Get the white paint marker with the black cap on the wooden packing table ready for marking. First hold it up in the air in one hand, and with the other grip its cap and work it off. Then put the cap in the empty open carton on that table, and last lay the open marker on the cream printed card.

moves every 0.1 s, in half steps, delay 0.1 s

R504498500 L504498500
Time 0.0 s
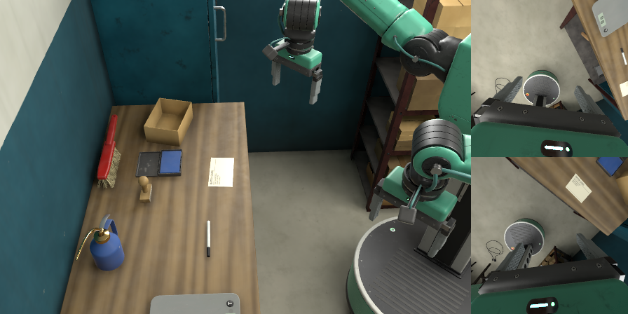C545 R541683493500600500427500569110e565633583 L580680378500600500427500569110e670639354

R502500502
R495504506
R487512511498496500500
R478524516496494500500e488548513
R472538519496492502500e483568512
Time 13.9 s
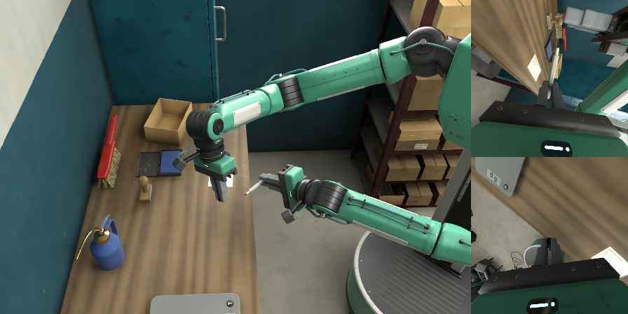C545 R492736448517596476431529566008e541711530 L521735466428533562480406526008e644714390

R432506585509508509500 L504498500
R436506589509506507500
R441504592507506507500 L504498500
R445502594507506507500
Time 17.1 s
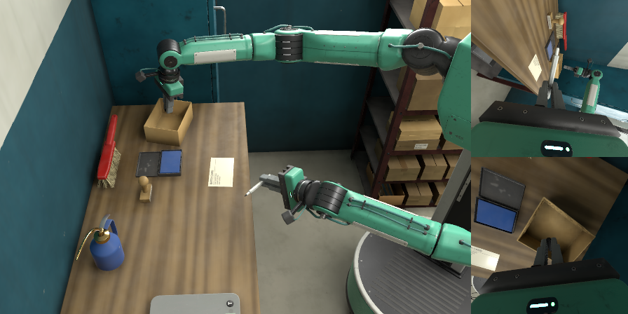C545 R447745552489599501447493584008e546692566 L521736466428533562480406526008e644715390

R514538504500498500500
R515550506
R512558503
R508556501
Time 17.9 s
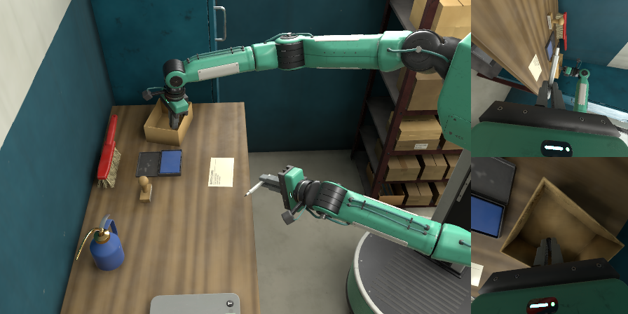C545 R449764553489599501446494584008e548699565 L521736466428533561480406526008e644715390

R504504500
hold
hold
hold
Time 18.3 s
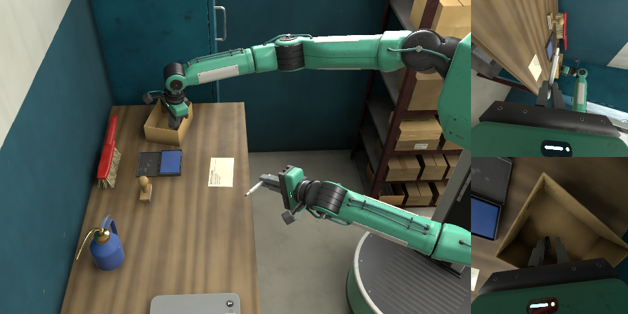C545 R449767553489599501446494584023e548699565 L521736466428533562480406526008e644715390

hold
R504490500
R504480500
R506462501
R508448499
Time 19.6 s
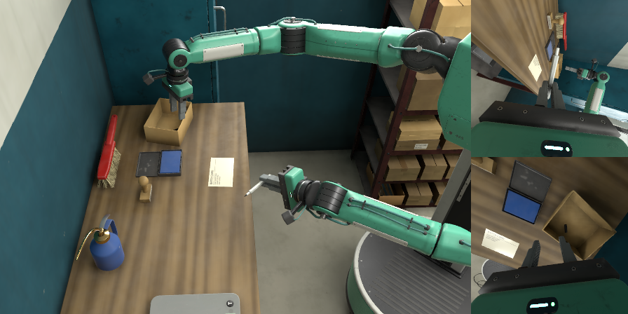C545 R458739538495600494441502581040e549689572 L521736466428533561480406526008e644715390

R560482398491492491500
R562482398491494493500
R563482402491494493500
R565484403491494491500e494516483
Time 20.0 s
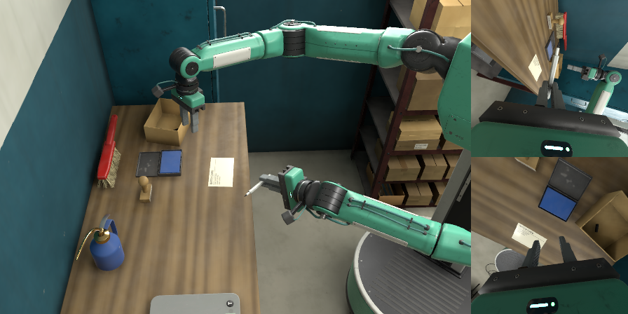C545 R469736517501599488438510577040e549690571 L521736466428533562480406526008e644715390

R567484403491494491500
R567480403491494493500
R571480405491492493500
R573480408491492493500
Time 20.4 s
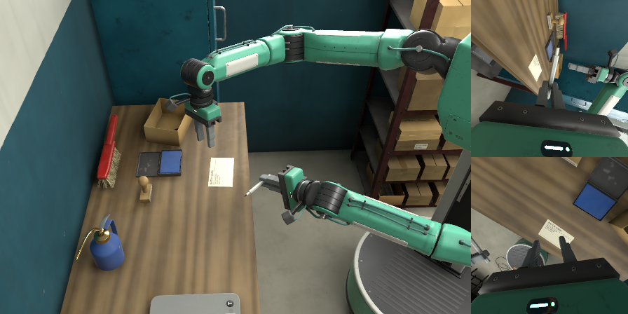C545 R483732496507598483435518574040e548693568 L521736466428533561480406526008e644715390

R573480410491494491500
R575478410491494491500
R576480412489492491500
R578482416489490489500
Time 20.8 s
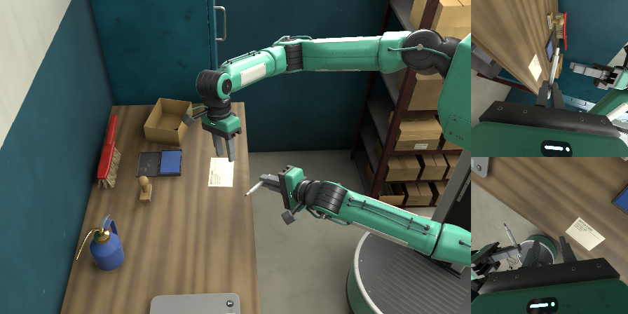C545 R498728477514596477432526569040e546699562 L521736466428533561480406526008e644715390

R571486427489490489500
R561490440489492489500
R543496461491494491500
R527498477493494493500
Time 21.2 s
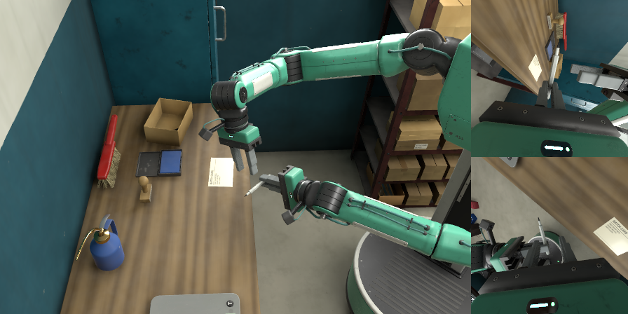C545 R511726462523593471430536562040e545705554 L521736466428533562480406526008e644715390

hold
R504498496
hold
R504498500
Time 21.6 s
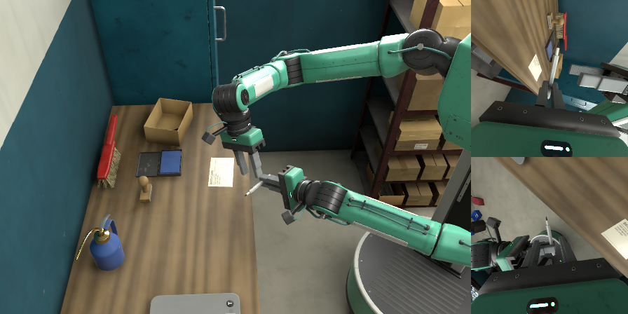C545 R513726460525592470430539560040e545707553 L521736466428533561480406526008e644715390

hold
R504504498
R507512495498500500487
R509524491 L504498498
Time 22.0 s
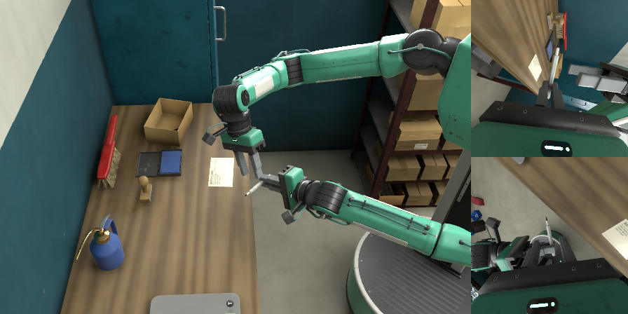C545 R514727460525592470430539560040e545707553 L521736466428533561480406526008e644715390

R512532487
R512534487
R511530489500500502500
R509520493
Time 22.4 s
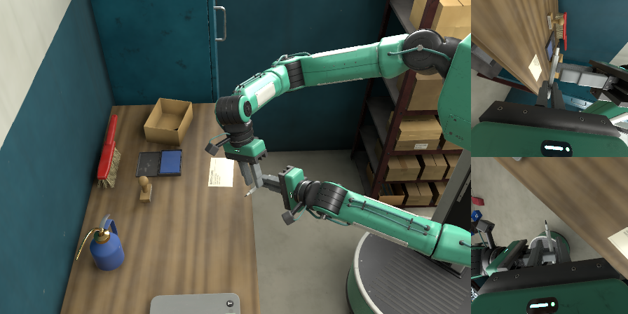C545 R515734457526592469430540559027e546710552 L521736466428533562480406526008e644715390

R506510497
hold
hold
R502496500500500500473
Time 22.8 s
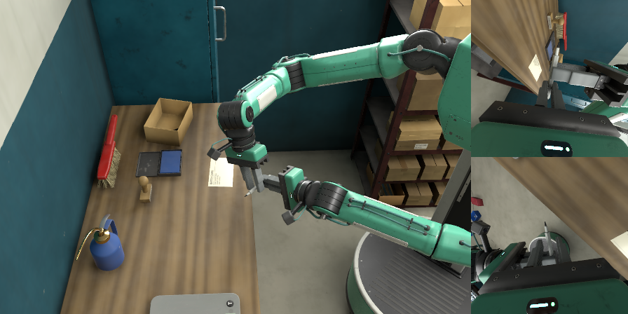C545 R516737457525592469430539559027e547711552 L521736466428533561480406526008e644715390

hold
hold
R504498500
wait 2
L502496500500500500526
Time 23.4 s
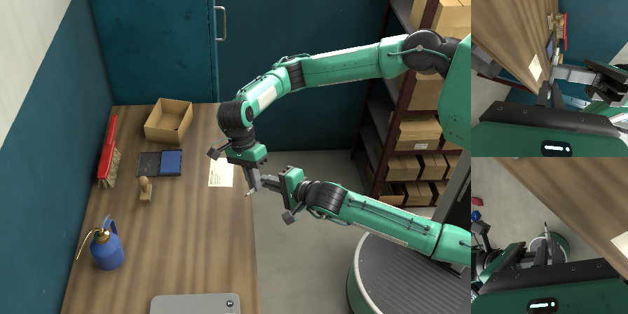C545 R516737457525592469430539559009e547711552 L521736466428533562480406526008e644715390

hold
hold
hold
L508496499
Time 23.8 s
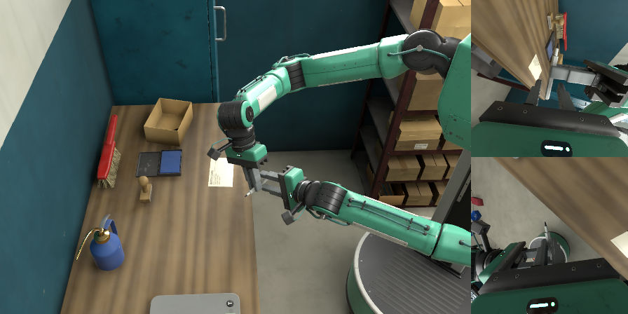C545 R516737457525592469430539559009e547711552 L521736466428533562480406526034e644715390

L515492492
R499500506502498502500 L524488483500500500516e511492473
R494504515504494504500 L533482474e518488462
R484512534505490507500 L535482472e521490460
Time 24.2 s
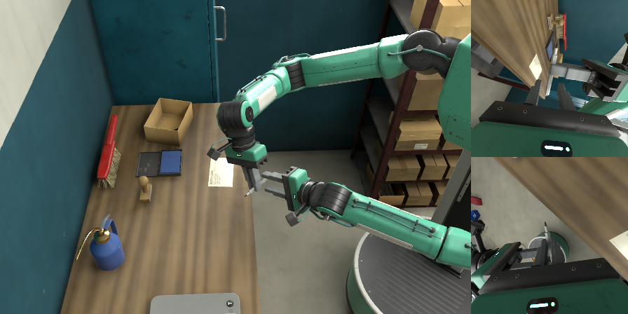C545 R516737458525592470429538559009e547711553 L524735463428533561480406526046e646714386

R471520559509484511500 L533484476
R459522580510480515500 L528486481
R451520591512478517500 L526486485
R449518597514476518500 L524488485
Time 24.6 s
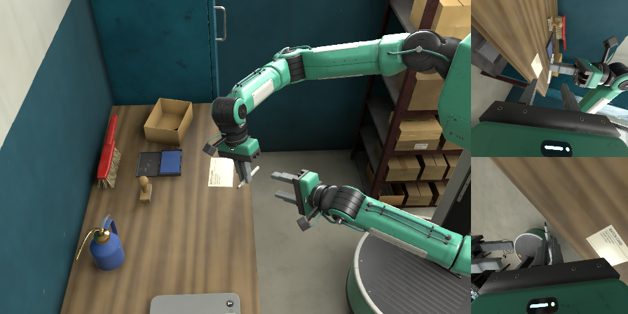C545 R508742471520596478419528551009e547707559 L530732458428533561479406526050e650712378

R451516595514476518500 L524488485
R451520593512476517500 L524488483
R454528589514476518500 L524488483
R459536578514476518500 L524488481
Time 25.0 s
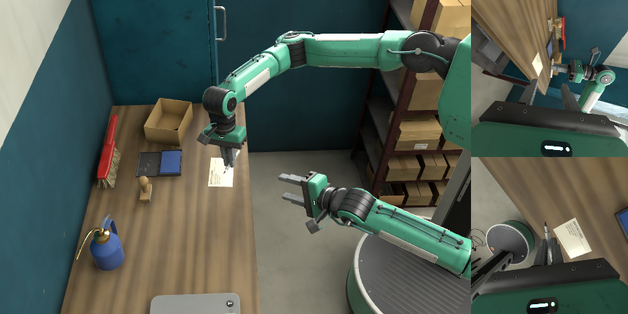C545 R497747491511599490408514538009e550698568 L534730454428533561479406526050e654711373

R467546561512478517500 L524488483e514492479
R479544542511482513500 L522490484
R489534523507488509500 L515492490
R497520510 L511494495
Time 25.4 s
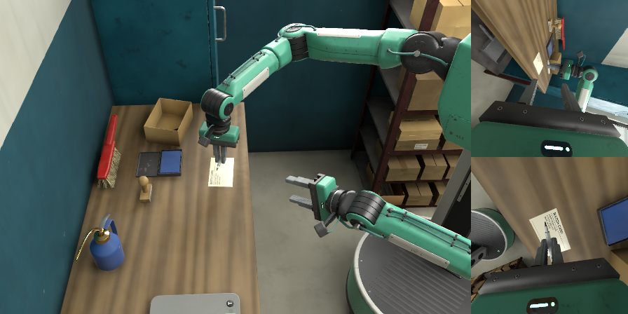C545 R490756503501600499403501525009e551694573 L538728450428533561479406526050e658710368

hold
hold
hold
hold
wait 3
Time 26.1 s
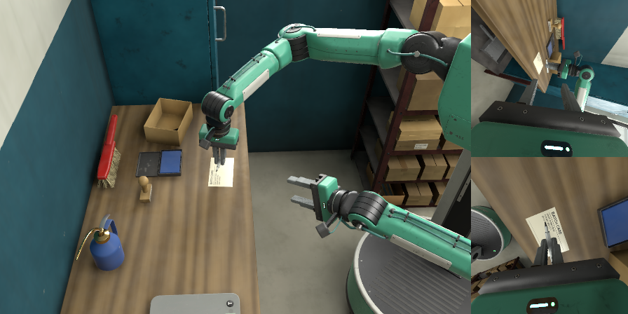C545 R490758503500600500403500523009e552695573 L539728450428533562479406526050e658710367

R502506498
R502516498
R504530496
R504536496
R504536498500502502500
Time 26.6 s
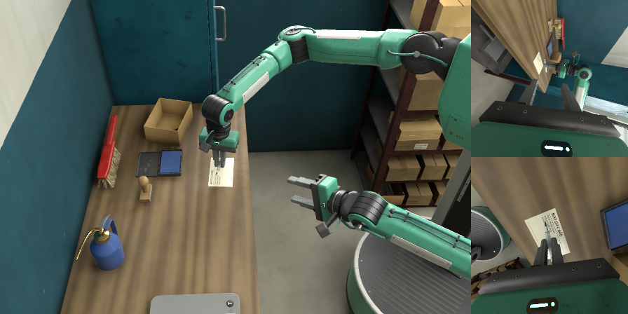C545 R490762503500600500403500523009e552697573 L539728450428533562479406526050e658710367

R504530500
R504518500
R502510500500500500517
hold
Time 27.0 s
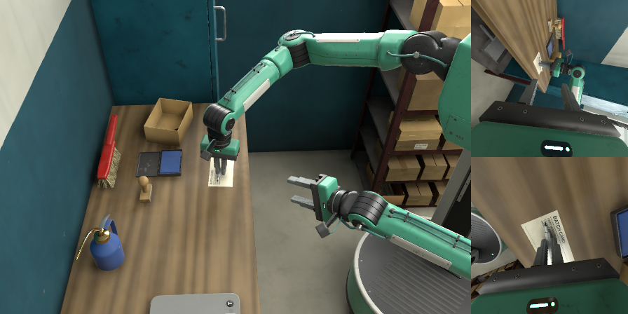C545 R490769503500600500403500524009e552700572 L539728450428533562479406526050e658710367

hold
hold
hold
hold
R504490500
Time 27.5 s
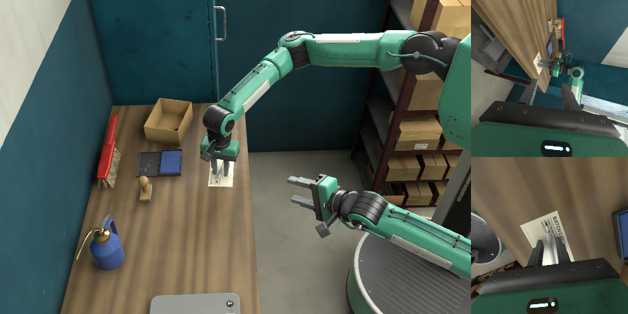C545 R490769503500600500403500524026e552700572 L539728450428533562479406526050e658710367

R504480500
R502462500
R502448500500500500534
R502434500
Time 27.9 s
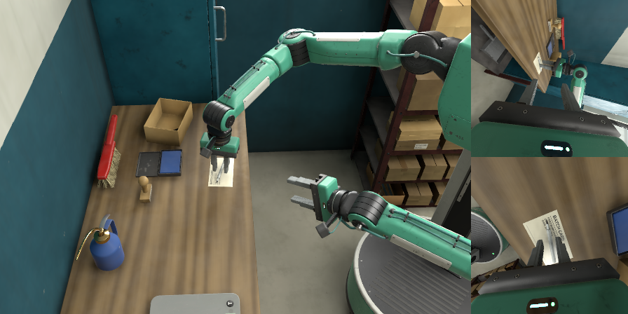C545 R490764503500600500403500524026e552699572 L539728450428533562479406526050e658710367

R504424500
R502418500
R502422500
R502440500
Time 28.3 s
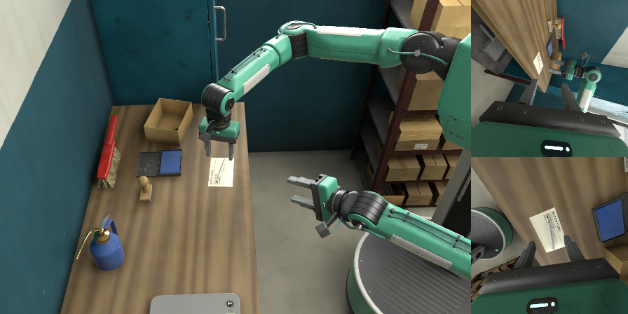C545 R490749503500600500403500524060e551693574 L539728450428533562480406526050e658710367

R504460500
R504480500
hold
hold
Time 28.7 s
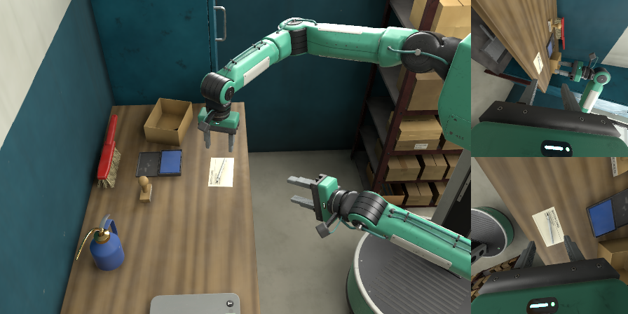C545 R490742503500600500403500524060e551690574 L539728450428533562479406526050e658710367

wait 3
R502500500
hold
R504498502
hold
hold
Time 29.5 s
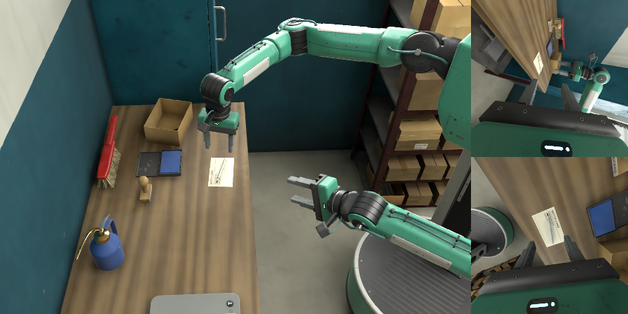C545 R490742503500600500403500524060e551690574 L539728450428533562479406526050e658710367

hold
hold
hold
hold
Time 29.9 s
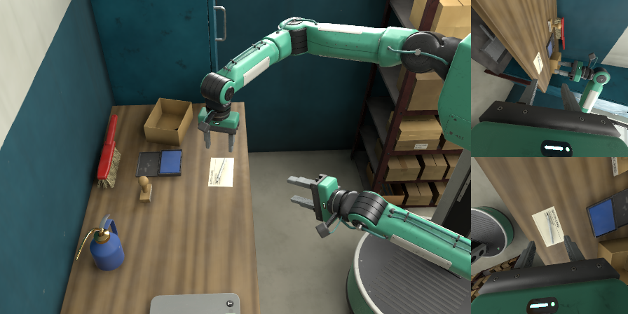C545 R490742503500600500403500524060e551690574 L539728450428533562479406526050e658710367

hold
hold
hold
hold
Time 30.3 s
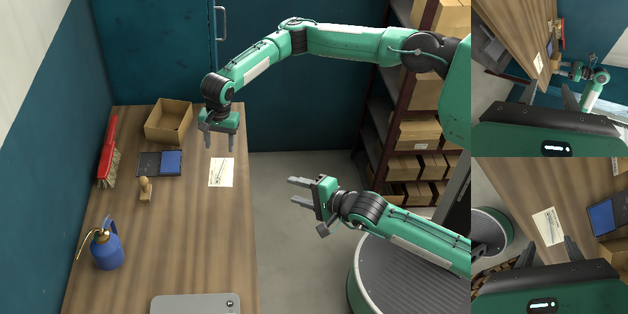C545 R490742503500600500403500524060e551690574 L539728450428533562479406526050e658710367

done
